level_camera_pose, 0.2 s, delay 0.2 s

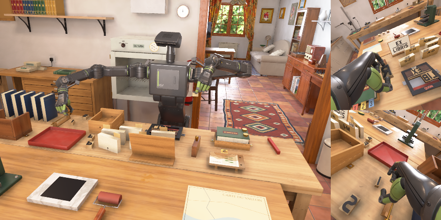R -573 585 1397, 30 95 -7, 0 -7 -100, 31, tips 16 15 107, 16 78 108, 6 43 74, -10 40 66, -22 39 59. L 180 396 1294, -34 93 -10, 16 16 97, 24, tips 16 -20 107, 17 -73 108, 6 -45 62, -10 -43 56, -22 -42 51. Base. Camera 643, 1 36 93, 100 -3 0
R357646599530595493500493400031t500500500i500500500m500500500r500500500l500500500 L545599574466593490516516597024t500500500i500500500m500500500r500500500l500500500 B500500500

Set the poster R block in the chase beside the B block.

L517602579466594495517512598009t501495498i501506498m500501501l501501501
